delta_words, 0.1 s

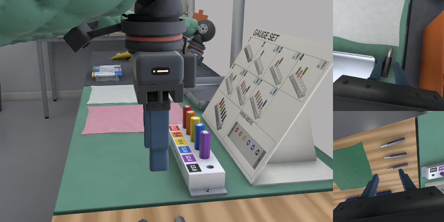R -14 180 409, 0 100 0, -14 0 99, 55. L 59 334 1462, -44 89 -14, -10 11 99, 32. Base. Camera 362, 0 31 95, 100 0 0

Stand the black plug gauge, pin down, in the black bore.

R right 0 L left 2 down 7 near 1 tipleft 1
